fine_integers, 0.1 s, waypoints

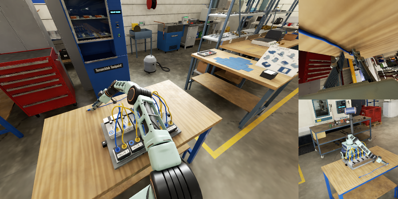R 790 155 23, 28 71 -65, -93 36 -1, 33. Base. Head -29 40. Camera -6 93 658, 67 -38 -64, -49 -87 0
79019,15467,2330,-13312,19414,6078,3287,0,0,0,-5141,6986

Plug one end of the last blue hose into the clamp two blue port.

78982,15469,2072,-13325,19427,6066,3278,4,-46,0,-5122,6980
